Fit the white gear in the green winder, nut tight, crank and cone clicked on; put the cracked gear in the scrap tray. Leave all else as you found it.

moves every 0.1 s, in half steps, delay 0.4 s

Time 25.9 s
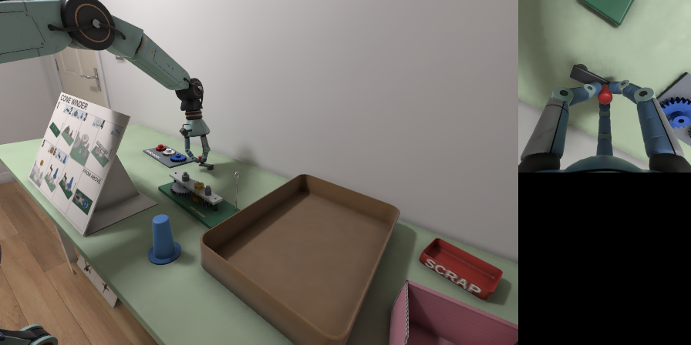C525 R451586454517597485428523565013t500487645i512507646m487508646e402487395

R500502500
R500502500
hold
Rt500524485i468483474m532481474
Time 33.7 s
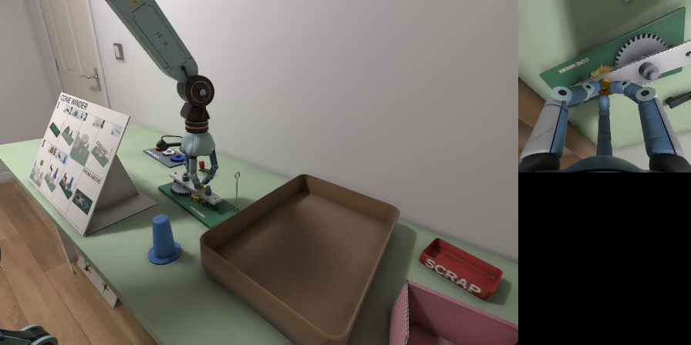C525 R462579397500600500498500600016t500484647i514509646m486507646e414453363

R500510500498386501500m498504502
R499510498500386500500i501498501
R502510499500386500500
R502508499500394500500i503498502m500498499
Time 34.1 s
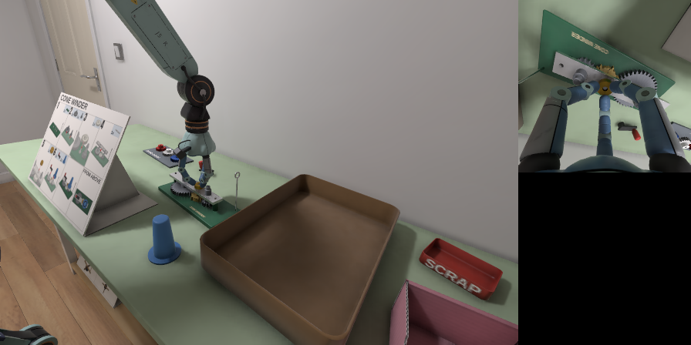C525 R462579397500600500430500571017t500483647i514509647m486508646e414453363

R502498499500434500500i504497502m501497499
R502488499
R500490500m501498499
Ri499500499
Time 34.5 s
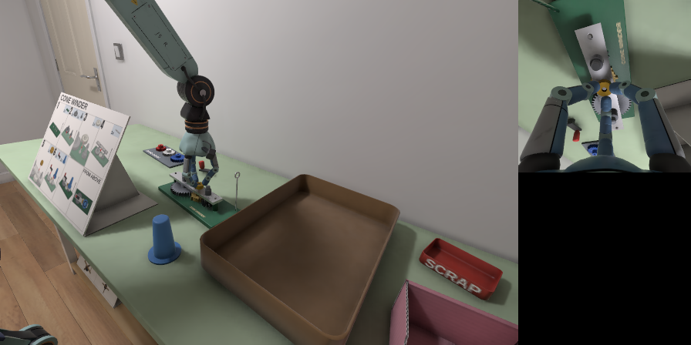C525 R462579397500600500401500483018t500483647i513509646m485512648e414453363

Ri498501499
hold
R500500500500508500500
R500500500500548500500
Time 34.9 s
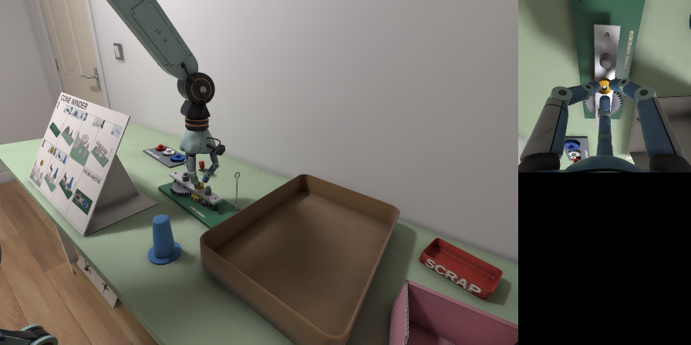C525 R462577397500600500407500464018t500484647i516507648m486509647e413452362

R500500500500592500500i500501500
R500500500500614500500
R500500500500616500500
R500500500500616500500
R500500500500616500500
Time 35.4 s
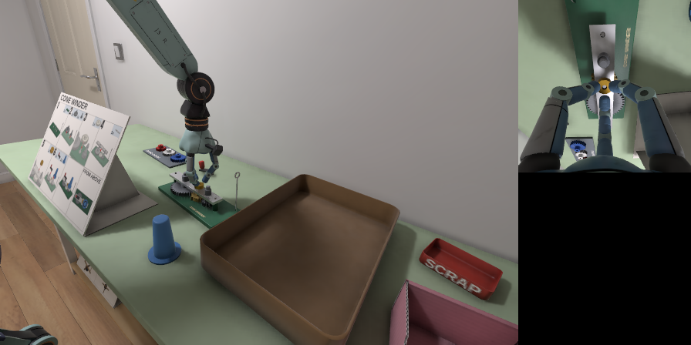C525 R462577397500600500402500480016t500484647i514508647m486508647e413452362

R500500500500618500500
R500500500500618500500
R500500500500616500500
R500500500500618500500
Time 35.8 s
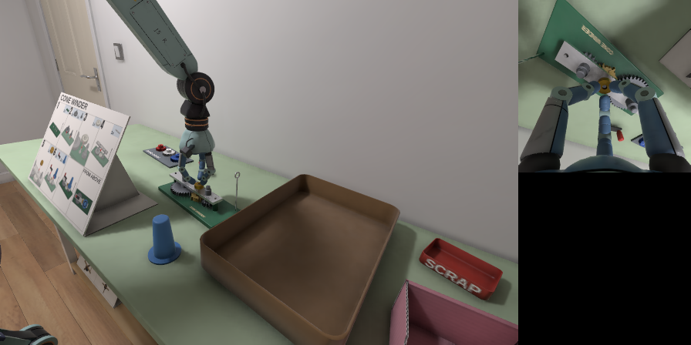C525 R462577397500600500422500562017t500484647i514508647m486508647e413452362

R500500500500616500500
R500500500500616500500
R500500500500618500500
R500500500500618500500
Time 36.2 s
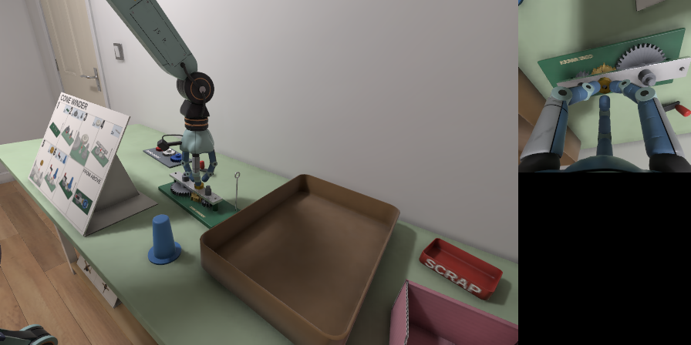C525 R462577397500600500500500600017t500484647i514508647m486508647e413452362

R500500500500616500500
R500500500500618500500
R500500500500616500500
R502500499500618500500
